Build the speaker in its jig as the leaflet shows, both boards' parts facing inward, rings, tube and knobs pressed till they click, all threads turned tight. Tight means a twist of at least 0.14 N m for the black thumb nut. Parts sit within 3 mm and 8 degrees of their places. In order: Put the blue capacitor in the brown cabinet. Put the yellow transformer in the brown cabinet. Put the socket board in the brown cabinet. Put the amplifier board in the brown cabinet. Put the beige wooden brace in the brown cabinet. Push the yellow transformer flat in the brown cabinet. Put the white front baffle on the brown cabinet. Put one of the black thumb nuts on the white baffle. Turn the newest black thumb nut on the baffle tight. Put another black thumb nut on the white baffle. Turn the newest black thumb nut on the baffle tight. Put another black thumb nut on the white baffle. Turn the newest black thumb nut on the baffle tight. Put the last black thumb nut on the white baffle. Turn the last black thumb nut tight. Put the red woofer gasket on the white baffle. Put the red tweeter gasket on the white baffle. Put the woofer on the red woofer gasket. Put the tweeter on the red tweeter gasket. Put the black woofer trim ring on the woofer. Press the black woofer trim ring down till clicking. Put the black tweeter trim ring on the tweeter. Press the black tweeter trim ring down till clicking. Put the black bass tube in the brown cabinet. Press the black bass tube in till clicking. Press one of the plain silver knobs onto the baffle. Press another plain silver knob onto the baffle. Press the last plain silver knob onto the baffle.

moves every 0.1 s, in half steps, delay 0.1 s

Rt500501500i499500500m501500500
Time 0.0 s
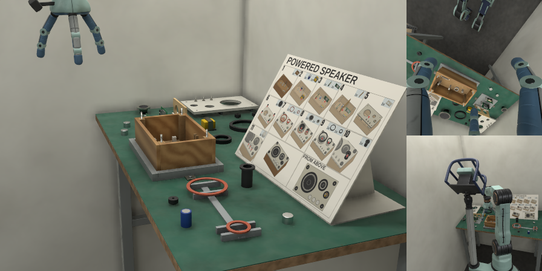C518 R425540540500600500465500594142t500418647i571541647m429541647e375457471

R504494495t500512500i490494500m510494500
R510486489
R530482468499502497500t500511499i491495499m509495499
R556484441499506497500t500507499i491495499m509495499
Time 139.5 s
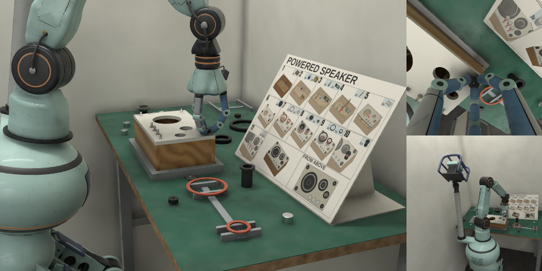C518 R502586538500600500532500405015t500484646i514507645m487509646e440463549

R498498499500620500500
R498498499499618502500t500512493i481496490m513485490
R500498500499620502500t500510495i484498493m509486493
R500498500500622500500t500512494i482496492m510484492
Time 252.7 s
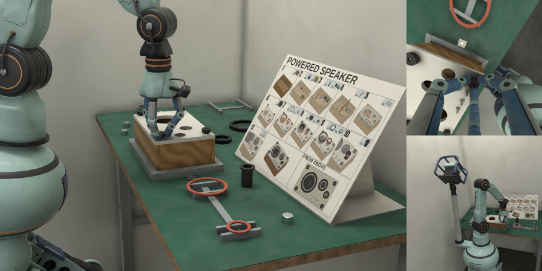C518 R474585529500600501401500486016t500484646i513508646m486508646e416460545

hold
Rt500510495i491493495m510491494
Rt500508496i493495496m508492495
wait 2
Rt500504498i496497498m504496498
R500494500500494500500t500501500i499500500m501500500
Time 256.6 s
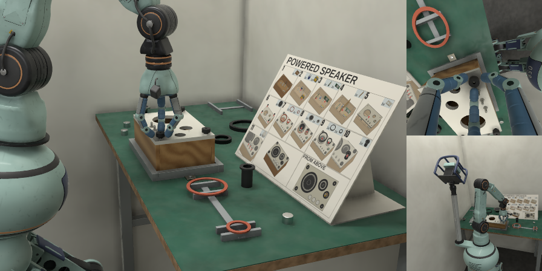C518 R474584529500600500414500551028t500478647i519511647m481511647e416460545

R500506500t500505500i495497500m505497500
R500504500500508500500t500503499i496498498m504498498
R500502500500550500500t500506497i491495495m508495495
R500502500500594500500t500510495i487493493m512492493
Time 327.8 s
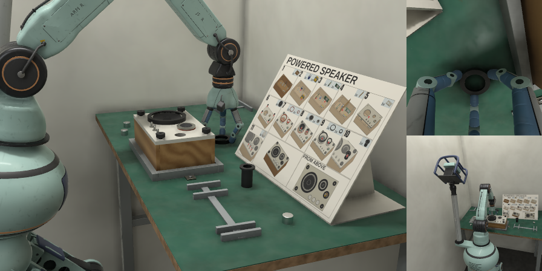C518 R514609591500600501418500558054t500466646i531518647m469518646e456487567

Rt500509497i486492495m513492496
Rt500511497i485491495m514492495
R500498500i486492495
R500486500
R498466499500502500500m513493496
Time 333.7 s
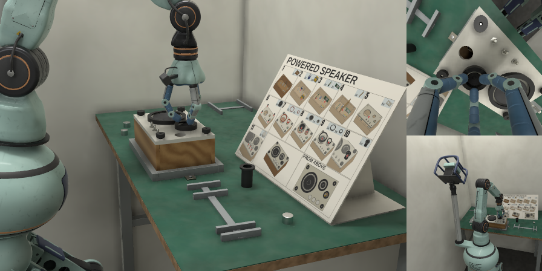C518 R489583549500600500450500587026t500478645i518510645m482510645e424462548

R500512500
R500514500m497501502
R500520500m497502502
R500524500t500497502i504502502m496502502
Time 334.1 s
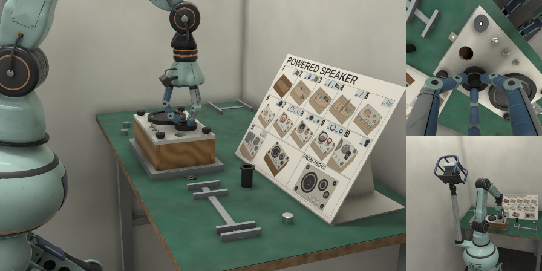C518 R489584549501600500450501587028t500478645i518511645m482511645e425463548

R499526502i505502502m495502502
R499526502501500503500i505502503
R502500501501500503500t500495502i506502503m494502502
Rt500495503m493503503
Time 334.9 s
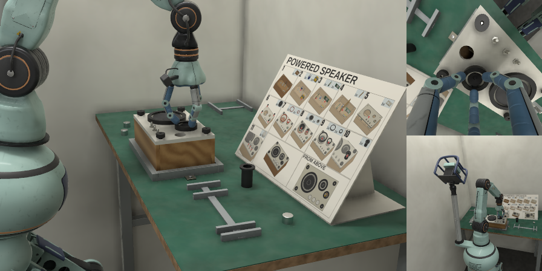C518 R490583549500600500450500587035t500474648i522512647m478512647e425463548

R498500499t500493499i509505500m492506500
R498488499500502500500t500492499i510506500m490506500
R507474492500506500500i511506500m490507500
R528468471500514500500i503502500m497502500
R552474450500524500500i499500499m501499499
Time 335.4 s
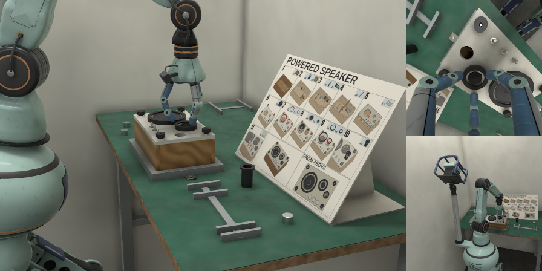C518 R490580548500600500452500588052t500467646i530517647m470517647e423462547

R572484429500536500500i497499499
R581494419500544500500m502498500
R582504417500548500500
R579512418498550499500i499499500
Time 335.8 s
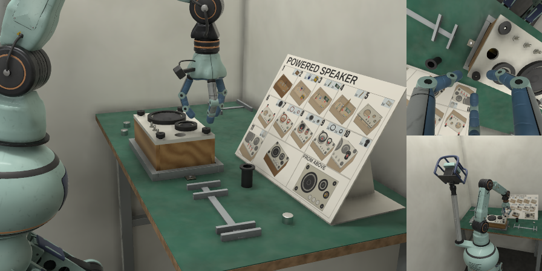C518 R506576532499600501480499598051t500467646i529517646m471517646e436468542

R579524420498550499500
R569540430498544499500
R550560449498536499500
R531566470499528497500
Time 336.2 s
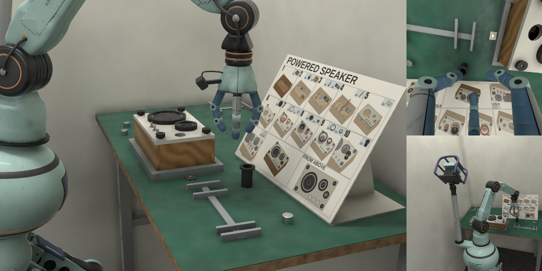C518 R520581517499600501511499599050t500467646i529516646m471516647e448476536

R514552488499518497500
R503530497499508497500
R500516500
R499506502500502500500
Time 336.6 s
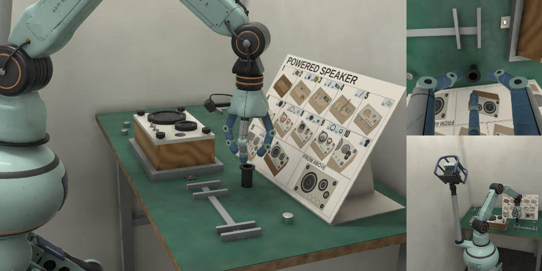C518 R524593513500600500526500597050t500467646i529516646m471516647e455482533

hold
hold
hold
R503512499498498499500
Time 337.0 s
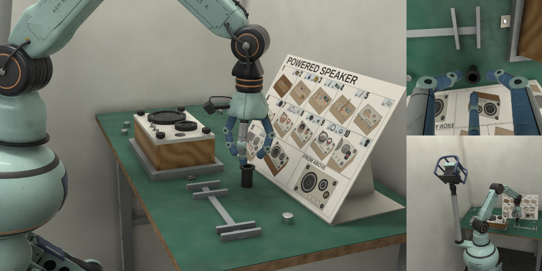C518 R524593513499600500527500596050t500467646i529516646m471516647e455482533

R505524497
R503532499
R501530498
R500518500501500498500
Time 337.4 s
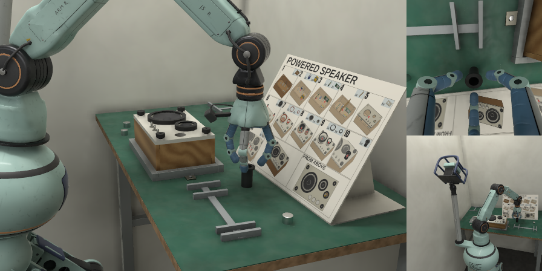C518 R525599513500600500526500597050t500467646i529516646m471516647e458485533

hold
hold
hold
Rt500504500i496498500m505498499
hold
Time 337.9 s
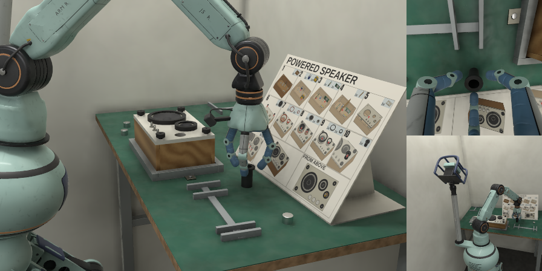C518 R525600513500600500526500597049t500467646i528516646m472516647e458485533

Rt500504500m505498500
Rt500504500i496498500m504498500
Rt500504500i496498500m503498500
Rt500504500m504497500
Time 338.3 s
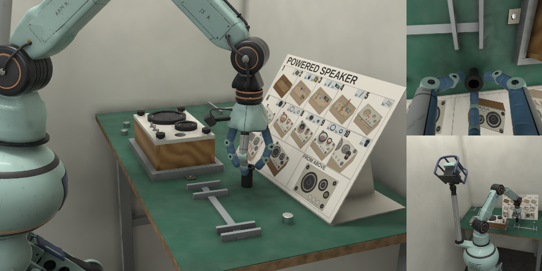C518 R525600513500600500526500597039t500472646i524514646m477514646e458485533

Rt500504500i496498500m504498500
Rt500504500i496498500m504498500
Rt500499500m499500500
Rt500501499i498498499m503498498
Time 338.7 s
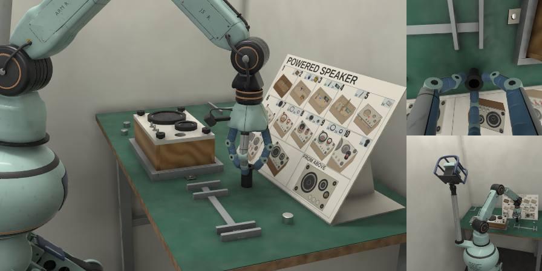C518 R525600513500600500526500597032t500476647i521512647m479512647e458485533

Rt500506498i493496497m509494496
Rt500509497i492495496m511494495
R500496500m510495496
R500482500
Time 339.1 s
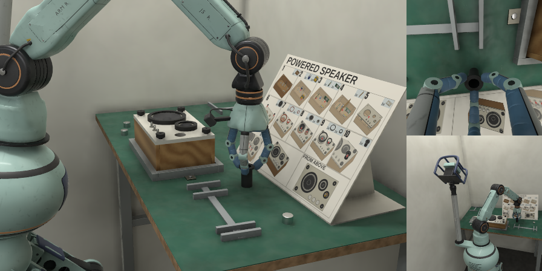C518 R525600513500600500526500597030t500476646i520511646m481512646e458485533

R498462499500498500500
R490426505
R474394515500496500500i491496496m508494496
R445392535500494500500
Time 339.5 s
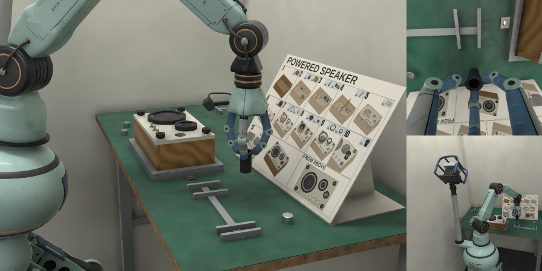C518 R522584514501600500524500597030t500476646i520511646m481512646e450477535

R416412551499494502500t500508497i489494495m510493496
R396440561499494502500t500510497i489493495m512492495
R386464566499494502500t500510496i488493494m513492494
R387488564499494502500
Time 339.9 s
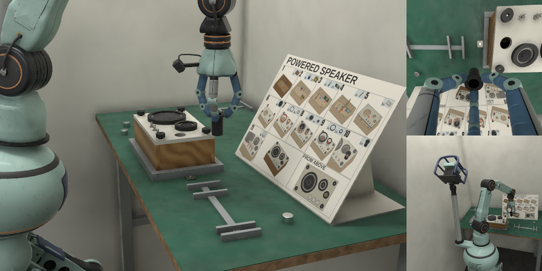C518 R502570527501600499520501598030t500476646i520511646m480511646e427464543

R400506556501496503500
R435518538501496503500
R469522519
R489516507t500508497i491494496m511494496
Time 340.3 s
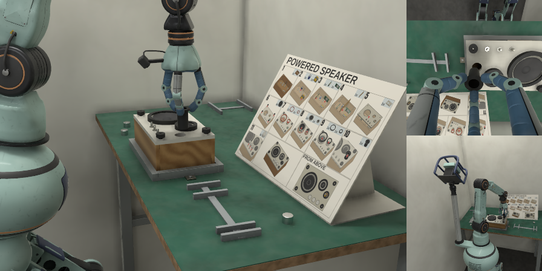C518 R487572535501600499517501599029t500476646i519511646m480511646e416460546

Rt500507497i493495497m509495496
hold
hold
R500502500m508494496
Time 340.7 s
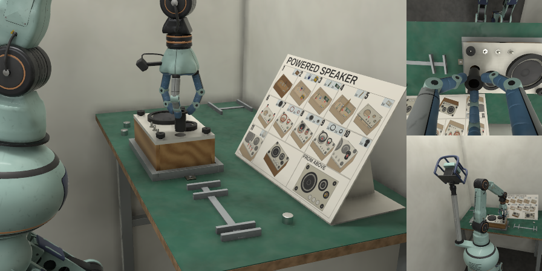C518 R486574535501600499517501599030t500476646i520511646m481511646e416460546

hold
hold
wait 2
R499502502502502501500
R499504504
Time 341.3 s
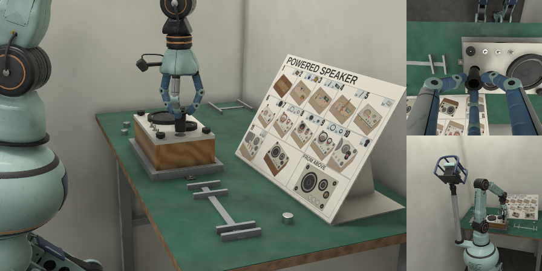C518 R486574536500600499517501599030t500476646i520511646m480511646e417460546

R499508502
R500512500
R500512500
R500510500
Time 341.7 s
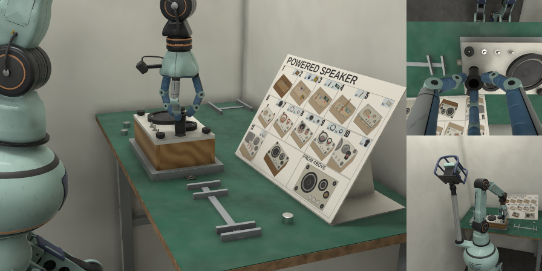C518 R486576536500600500518500598030t500476646i520511646m480511646e418460546

R500510500
R500512500
R500512500
R500512500i492496497
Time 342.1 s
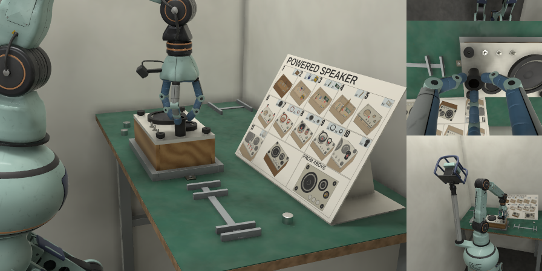C518 R486578536500600500518500598030t500476646i520511646m480511646e419461545

R498512499
R498510499
R500510500
R500512500
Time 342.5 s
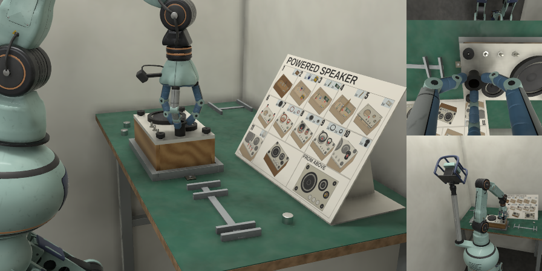C518 R486581536500600500518500598030t500476646i520511646m480511646e421461545

R500512500
R500510500
R500510500
R500512500
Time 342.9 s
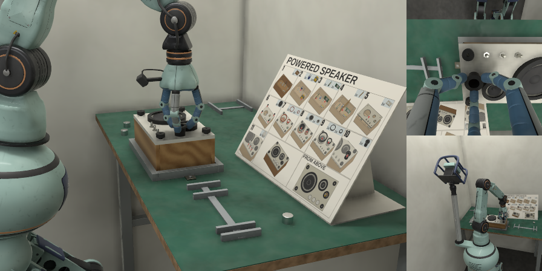C518 R486583536500600500518500598030t500476646i520511646m480511646e423462545

R500512500
R500512500
R500510500
R500506500
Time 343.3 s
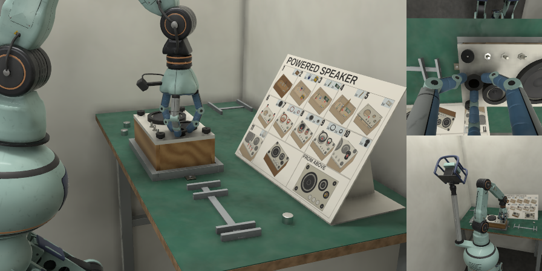C518 R486586536500600500518500598030t500476646i520511646m480511646e424462545

R500500500t500508497i491495496m509494496
Rt500509497i490494496m510494496
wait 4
Rt500508497i491495496m509494496
Rt500503499i496498499m504497499
R500498500t500499500i501500500m499500500
R500496500t500497500i502501500m498501500
R500492500t500496500i504502500m496502500
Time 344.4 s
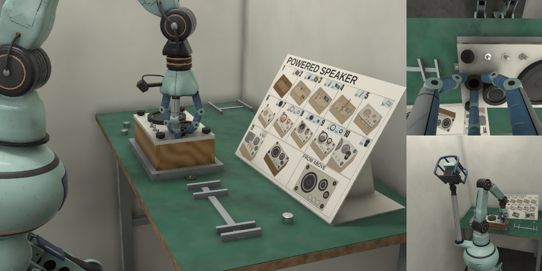C518 R486586536500600500518500598032t500475646i521512646m479512647e424462545

R500490500t500496500
Rt500498500i503502500m497502500
Rt500499500i502501500m497502500
Rt500499500i502501500
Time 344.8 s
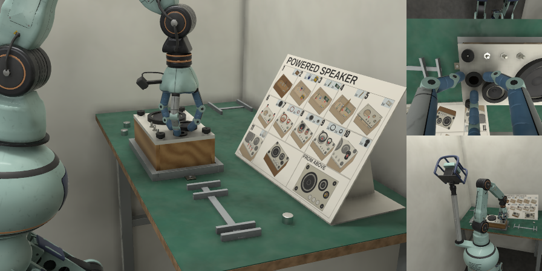C518 R486584536500600500518500598040t500471646i524514646m476514646e423462545

hold
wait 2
Rt500506500i495497500m505497500
Rt500512500i490494500m510494500
R501498498i490494500m510494500
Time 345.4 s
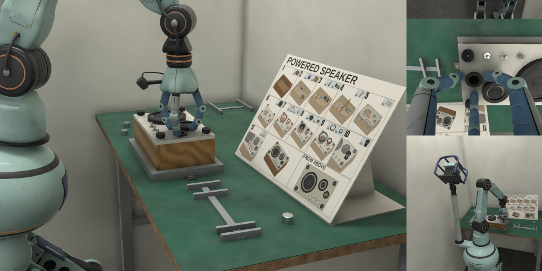C518 R486584536500600500518500598042t500471646i525514646m475515647e423462545

Rt500502499i496498499m504498499
Rt500506497i492495496m509495496
Rt500502500i498499499m503499499
R500502500t500506499i493496498m507496498
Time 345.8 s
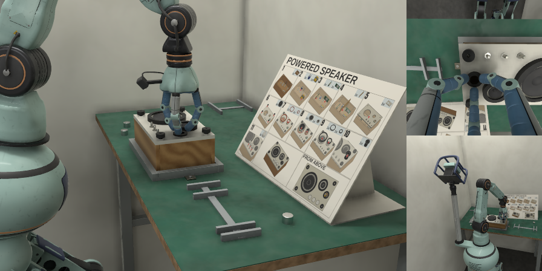C518 R486584536500600500518500598022t500480645i516509645m484509646e423462545

R500506500t500507498i491495496m509495496
R500510500t500499501i501501502m498501502
R500510500t500500501i500500501m500500501
R500510500t500495503i506504504m494504504
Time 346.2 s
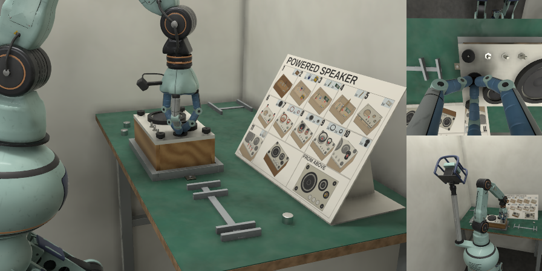C518 R486585536500600500518500598007t500488644i509505644m491506644e424462545

R500516500t500494503i506503503m494503503
R500520500t500493503i507504503m493504503
R499520502t500491505i508504504m492504504
R502500501t500490505i509505504m491504504
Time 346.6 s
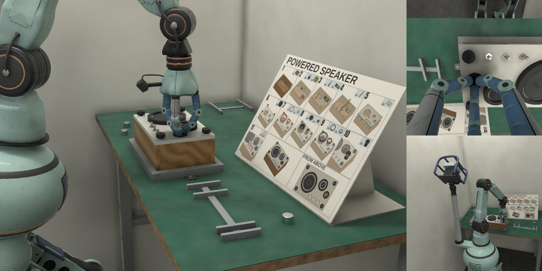C518 R486586535501600500518500598007t500488644i510506644m490506644e424462545

Rt500489506i510505505m490505505
Rt500491504i508504504m491504504
R498506499t500501500i506503503m494503503
Rt500505498m493503503
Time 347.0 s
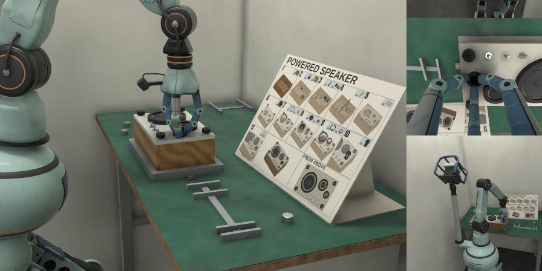C518 R486585535500600500518500598021t500477649i514508646m486508646e424462545

hold
R499502502t500496498i513507502m487507502
R500490500t500492499i517509501m483509501
R509478490499504502500i516509501
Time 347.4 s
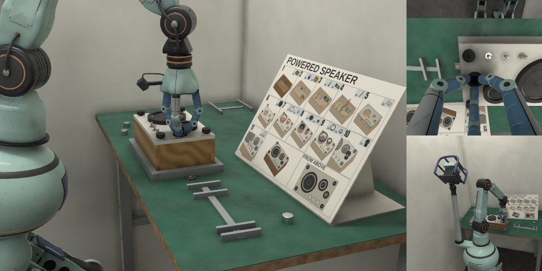C518 R486585536500600500518500598028t500480647i520511648m480511648e423462545

R531474464499510502500i503502499m498501499
R555478436500516500500i496498499m504498499
R575484413500522500500t500499500i494496499m506497499
R582492405500528500500i495497499
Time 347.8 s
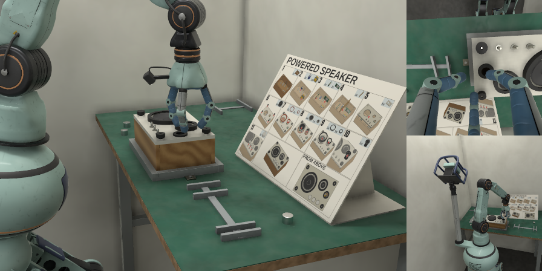C518 R495579526500600500527500596041t500474647i526515647m474515647e430465541

R585498401498532499500
R585502399498532499500
R585506401498534499500
R582510403498534499500
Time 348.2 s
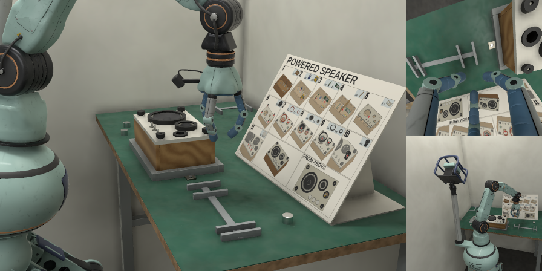C518 R513579504499600501548500587037t500473647i523513647m476514647e446474531

R583514401498536499500
R582522403499534497500
R582538405499532497500
R574554415498530499500
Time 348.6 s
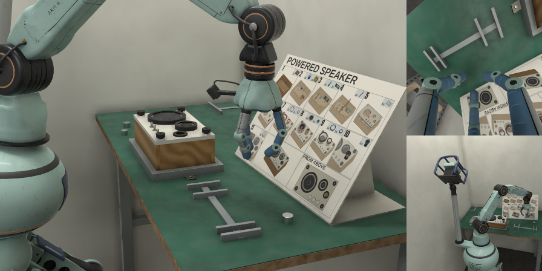C518 R531583482499600501569500572037t500473647i523513647m477514647e461492517

R555574436498526499500
R534582461499518497500
R516566482499512497500
R506540496499508497500
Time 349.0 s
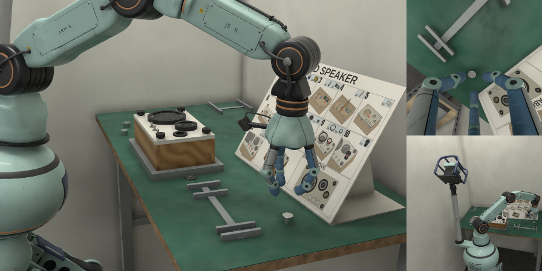C518 R541598470498600501581501559037t500473647i523513647m477514647e469509509

R502518501
R499508502498500499500
hold
hold
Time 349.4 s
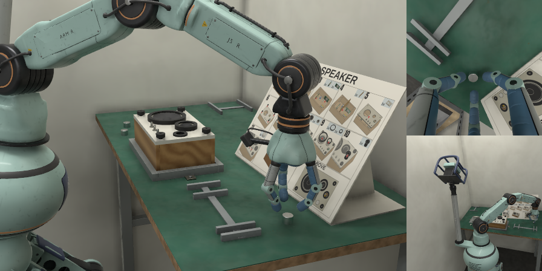C518 R541602470499600500582501557037t500473647i523513647m477514647e470510509

R500500500
hold
hold
R501514496501500498500
R502526492
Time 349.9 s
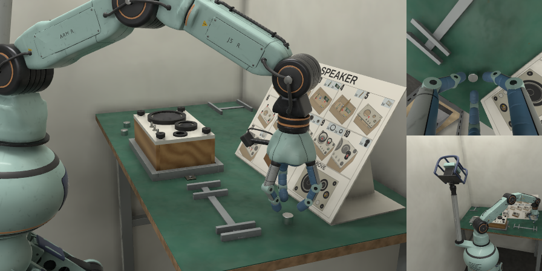C518 R541603470500600500582500557037t500473647i523513647m477514647e470510509

R502532494
R501530498
R500520500
hold
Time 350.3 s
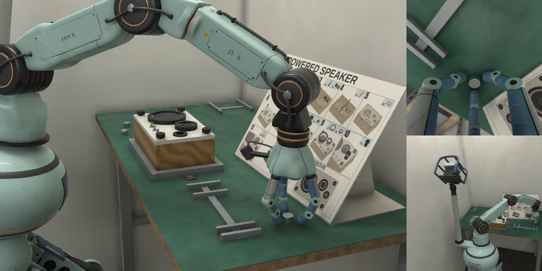C518 R541609469500600500582500557037t500473647i523513647m477514647e471514508

hold
hold
Rt500505500i496498500m505497500
hold
Rt500505500i496498500
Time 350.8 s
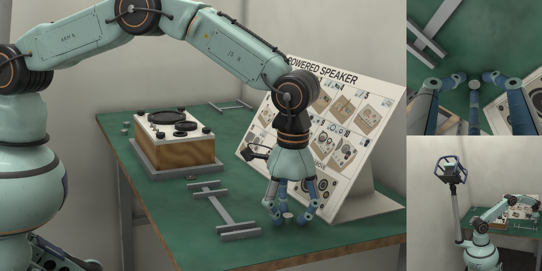C518 R541609469500600500582500557033t500476647i521512647m478512647e471514508

Rt500505500i496498500m505497500
Rt500505500i496498500m505497500
Rt500505500i496498500m505497500
Rt500505500i496497500m505497500
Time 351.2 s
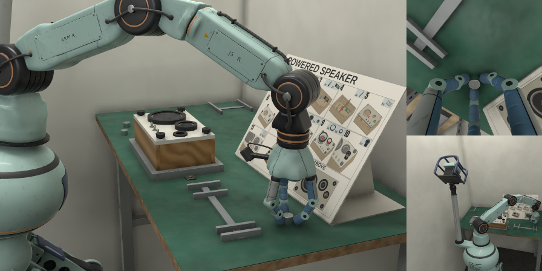C518 R541609469500600500582500557020t500482647i516510647m485509647e471514508

Rt500503500i496497500m505497500
Rt500504498i495497498m505497497
Rt500510494i487493492m514492491
Rt500517491i479488486m521488485
Rt500518490i478488485m523487484
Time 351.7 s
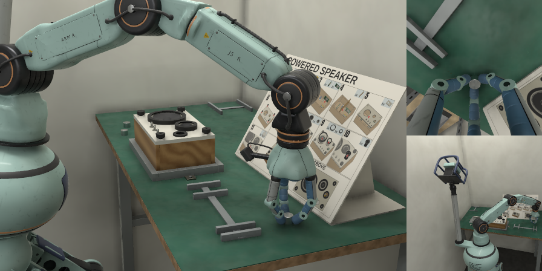C518 R541609469500600500582500557016t500484646i515508646m486508646e471514508

R500492500m522487485
R500476500i479489487
R497448503
R489414509500502500500
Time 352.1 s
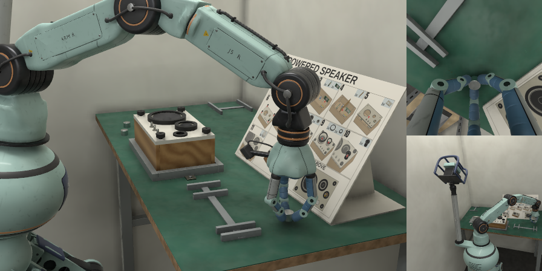C518 R541605469500600500582500557015t500485646i514507645m487508646e470511508

R472398527500504500500
R451402547500506500500
R432418566500506500500
R417440580501506503500
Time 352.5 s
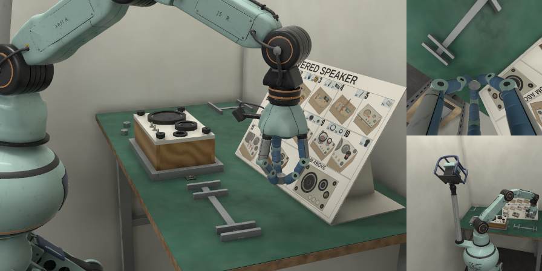C518 R536587474501600500584499555015t500485646i514507645m487508646e463496514

R410462589501506503500
R407476592501508503500
R405484593501508503500
R404490595501506503500i479490487
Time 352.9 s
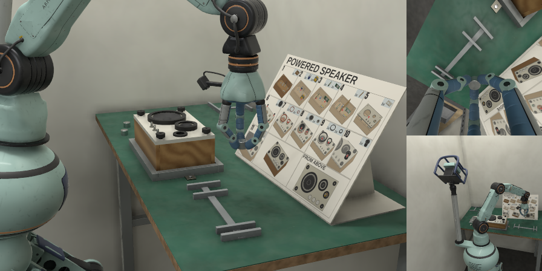C518 R514577495501600500587499550015t500485646i514507645m487508646e442472531

R406494594501506503500
R405498593501508503500
R405500593502506501500
R405504593502506501500
